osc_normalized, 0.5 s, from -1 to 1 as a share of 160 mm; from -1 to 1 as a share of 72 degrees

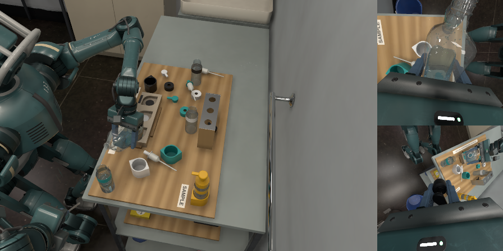R 370 -350 325, -15 59 -79, 23 80 56, 29. L 380 12 145, -6 -35 -93, -98 21 -2, 61. Base. Camera 684 -565 1004, -9 63 -78, 98 18 3

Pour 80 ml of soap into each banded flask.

[0.000, 0.000, 0.000, 0.000, 0.000, 0.000, 1.00, 0.230, 0.380, 0.293, 0.008, -0.052, 0.109, 0.07, 0.000, 0.000, 0.000]
